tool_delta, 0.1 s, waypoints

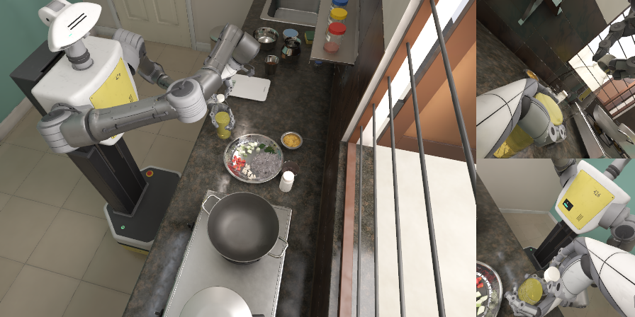R -65 839 871, 0 100 1, -98 0 -20, 20, tips 16 32 133, 26 72 136, 6 66 134, -11 47 60. L -64 980 837, 2 10 -99, -100 0 -2, 39, tips 15 -28 132, 26 -97 138, 7 -69 136, -12 -83 131. Camera 1094, 1 83 56, 100 -1 0

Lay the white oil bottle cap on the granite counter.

R502500497500501472485t502530489i497479493m501491497r500499500 L497500499499499500484t502477494i499507500m499508498r500499500
